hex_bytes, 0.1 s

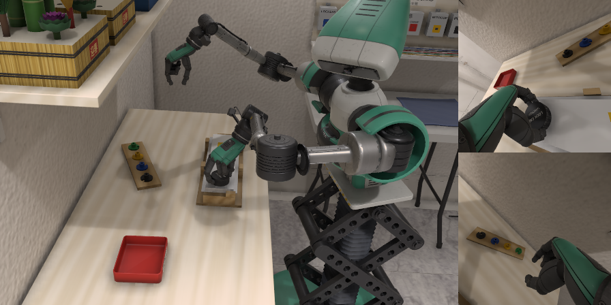R -156 590 1472, -1 100 -1, -99 -1 -16, 17, tips 15 24 124, 15 68 126, 6 43 74, -10 40 66, -21 39 60. L 5 785 1176, -1 100 1, 85 0 53, 50, tips 15 -14 124, 24 -78 125, 6 -79 126, -10 -43 56, -22 -42 51. Base. Camera 864, 2 51 86, 100 -4 0

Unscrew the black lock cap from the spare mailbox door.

800800800800800800D3C8008008008008008008008008008008008008008008008008017F780780064BA35800800800800800800800800800800800800800800800800800800
